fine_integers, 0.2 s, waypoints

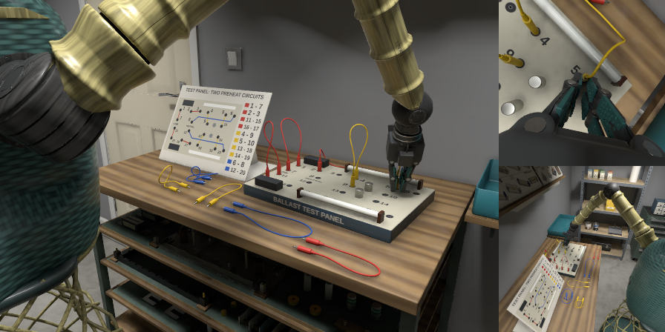R 827 -430 66, 33 19 -93, 52 -86 1, 11. Base. Camera -119 -817 441, 67 67 -33, 70 -71 -2
82730,-42975,6629,-28839,-8058,-5734,1134,0,0,0

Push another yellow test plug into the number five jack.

82763,-42913,6080,-28819,-7984,-5543,8,-3,0,-6
